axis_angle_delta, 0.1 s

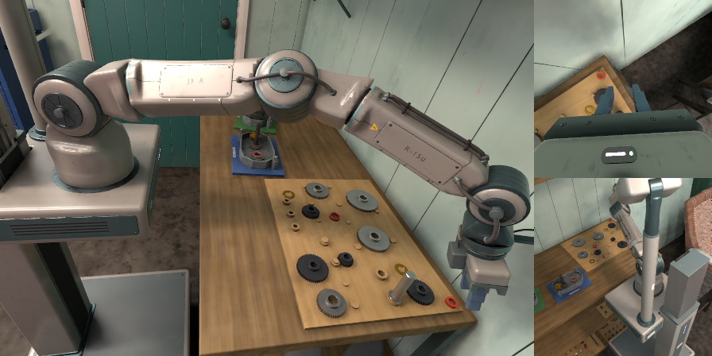R 755 -361 908, 30 -15 -94, -48 -88 -1, 33. Base. Camera 262 -574 1341, 24 77 -59, 97 -19 15

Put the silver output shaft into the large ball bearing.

position: 0.0 0.1 0.0; rotation: -0.71 -0.70 0.04 0.6
base: 0.0 0.0 0.0
